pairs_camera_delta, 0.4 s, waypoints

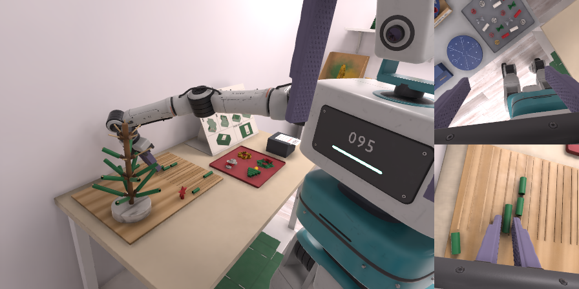R -249 91 1040, 33 65 68, 80 19 -57, 18. L 114 -6 215, -8 90 43, -42 -42 80, 128. Base. Camera 581, 8 -90 -43

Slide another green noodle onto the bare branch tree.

R: position x=+0 y=+0 z=+0 rotation rx=+0.0 ry=-0.5 rz=-0.2 grip=-18 | L: position x=+0 y=+0 z=+1 | base forward=+0 left=+0 turn_left=+0.0
